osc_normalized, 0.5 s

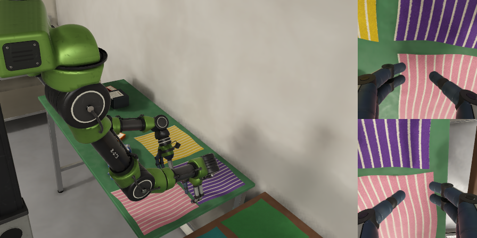R 578 -134 52, 0 0 -100, 0 -100 0, 40, tips 0 -29 146, 12 28 147, -12 28 147. L 573 66 53, 1 0 -100, 0 -100 0, 39, tips 0 29 145, 12 -27 147, -12 -27 147. Base. Camera -150 -887 1071, 54 66 -52, 80 -59 9

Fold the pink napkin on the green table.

[0.012, 0.003, -0.004, 0.000, 0.000, 0.000, 0.37, 0.000, 0.000, 0.000, 0.000, 0.000, 0.000, 0.000, 0.000, 0.000, 0.014, 0.000, -0.006, 0.000, 0.000, 0.000, 0.38, 0.000, 0.000, 0.000, 0.000, 0.000, 0.000, 0.000, 0.000, 0.000, 0.000, 0.000, 0.000]
